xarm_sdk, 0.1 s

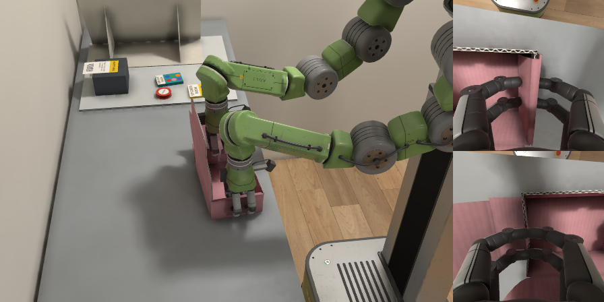R 550 -69 51, -4 0 -100, -10 100 0, 0, tips 19 -5 128, 18 5 130, -18 7 129, -18 -5 127. L 521 129 23, -1 0 -100, -12 99 0, 16, tips 18 15 129, 18 -17 129, -18 -18 130, -18 15 129. Base. Camera 668 1069 987, -9 -77 -63, -99 12 0
right.set_servo_cartesian([549.7, -69.4, 50.6, 179.9, -2.0, -174.3])
right.set_gripper_position(0)
right.move_thumb(18.8, -5.3, 128.0)
right.move_index(18.4, 4.9, 129.6)
right.move_middle(-18.4, 6.6, 128.5)
right.move_ring(-18.4, -4.9, 126.7)
left.set_servo_cartesian([520.7, 129.2, 23.1, -179.9, -0.3, -173.1])
left.set_gripper_position(110)
left.move_thumb(18.1, 15.2, 128.9)
left.move_index(18.4, -17.1, 129.1)
left.move_middle(-18.4, -17.8, 129.5)
left.move_ring(-18.4, 14.8, 128.5)
base.move(0.0, 0.0, 0.0)

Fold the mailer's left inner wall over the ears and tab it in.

right.set_servo_cartesian([546.7, -70.1, 41.1, 179.9, -2.7, -174.3])
right.move_thumb(18.7, 7.7, 119.0)
right.move_index(18.4, -17.7, 112.0)
right.move_middle(-18.4, -15.8, 112.1)
right.move_ring(-18.4, 15.2, 113.4)
left.set_servo_cartesian([520.1, 130.8, 8.8, -182.5, -0.4, -173.0])
left.set_gripper_position(2)
left.move_thumb(18.1, 7.2, 124.9)
left.move_index(18.4, -2.5, 121.5)
left.move_middle(-18.4, -1.9, 120.8)
left.move_ring(-18.4, 1.7, 121.7)
